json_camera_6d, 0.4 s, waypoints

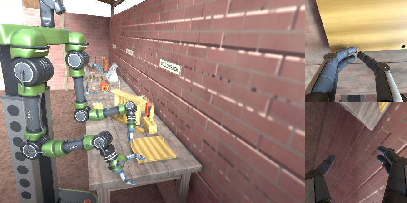R -73 342 957, 79 45 42, 27 -86 43, 104, tips 0 -61 145, 12 60 147, -12 60 147. L -154 274 1355, -8 95 31, 20 32 -93, 2, tips 0 11 145, 12 -8 147, -12 -8 146. Base. Camera 745, 8 -95 -31
{"right": {"position": [-0.073, 0.342, 0.957], "rotation": [-0.554, 0.225, 0.802, 0.270, -0.862, 0.429], "gripper": 0.104, "thumb": [0.000, -0.061, 0.145], "index": [0.012, 0.060, 0.147], "middle": [-0.012, 0.060, 0.147]}, "left": {"position": [-0.154, 0.274, 1.355], "rotation": [0.976, 0.012, 0.217, 0.202, 0.322, -0.925], "gripper": 0.002, "thumb": [0.000, 0.011, 0.145], "index": [0.012, -0.008, 0.147], "middle": [-0.012, -0.008, 0.146]}, "base": [0.000, 0.000, 0.000]}

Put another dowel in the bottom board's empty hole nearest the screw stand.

{"right": {"position": [-0.073, 0.342, 0.958], "rotation": [-0.554, 0.225, 0.802, 0.270, -0.862, 0.428], "gripper": 0.104, "thumb": [0.000, -0.061, 0.146], "index": [0.012, 0.060, 0.147], "middle": [-0.012, 0.060, 0.147]}, "left": {"position": [-0.155, 0.277, 1.356], "rotation": [0.976, 0.012, 0.218, 0.202, 0.322, -0.925], "gripper": 0.000, "thumb": [0.000, 0.009, 0.145], "index": [0.012, -0.007, 0.146], "middle": [-0.012, -0.008, 0.146]}, "base": [0.000, 0.000, -0.001]}
